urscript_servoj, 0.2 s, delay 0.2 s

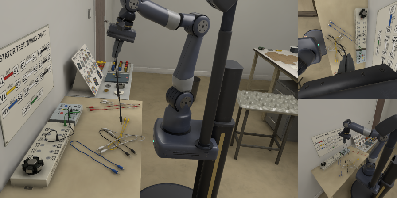R joints -25 -1 71 -6 97 -79, 377 120 480, 26 0 -97, 95 20 25, 2. Torso joints 508. Base. Camera 274 1225 794, -4 -91 -42, -100 2 7
servoj([-0.4290, -0.0251, 1.2401, -0.1084, 1.6904, -1.3710])
rq_move(251)
set_torso([0.508])
set_base([0.000, 0.000, 0.0000])

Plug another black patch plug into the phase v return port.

servoj([-0.4273, -0.0080, 1.1845, -0.1087, 1.7284, -1.3771])
rq_move(254)
set_base([0.000, 0.000, -0.0003])
